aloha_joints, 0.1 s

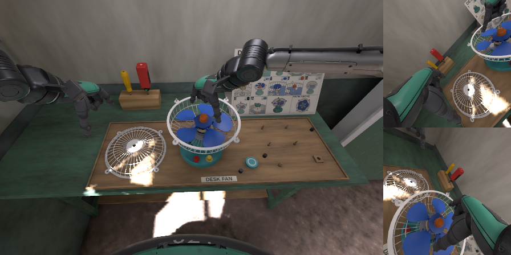R joints 99 44 -105 112 71 -47 35, 468 -39 1064, 0 -1 -100, 74 67 0, 71, tips 15 -12 123, 15 104 124, 6 43 74, -10 40 66, -21 39 60. L joints 66 86 -66 133 64 -60 40, 410 254 1090, 0 0 -100, -98 22 0, 71, tips 15 12 123, 15 -105 124, 6 -43 76, -10 -40 66, -21 -39 60. Torso joints 373. Base. Head 0 49. Camera 88 0 1427, 64 0 -77, 0 -100 0
[1.144, 1.497, -1.154, 2.322, 1.123, -1.049, 0.704, 0.74, 0.015, 0.012, 0.123, 0.015, -0.105, 0.124, 0.006, -0.043, 0.076, -0.010, -0.040, 0.066, -0.021, -0.039, 0.060, 1.733, 0.767, -1.838, 1.948, 1.246, -0.815, 0.603, 0.73, 0.015, -0.012, 0.123, 0.015, 0.104, 0.124, 0.006, 0.043, 0.074, -0.010, 0.040, 0.066, -0.021, 0.039, 0.060, 0.373, 0.000, 0.000, 0.000, 0.000, 0.850]

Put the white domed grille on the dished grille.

[1.133, 1.492, -1.162, 2.301, 1.123, -1.026, 0.677, 0.63, 0.015, 0.003, 0.125, 0.015, -0.094, 0.126, 0.006, -0.043, 0.074, -0.010, -0.041, 0.066, -0.021, -0.039, 0.059, 1.732, 0.748, -1.836, 1.960, 1.204, -0.836, 0.680, 0.63, 0.015, -0.001, 0.124, 0.015, 0.099, 0.125, 0.006, 0.043, 0.074, -0.010, 0.040, 0.065, -0.021, 0.039, 0.060, 0.373, 0.000, 0.000, 0.000, 0.001, 0.849]
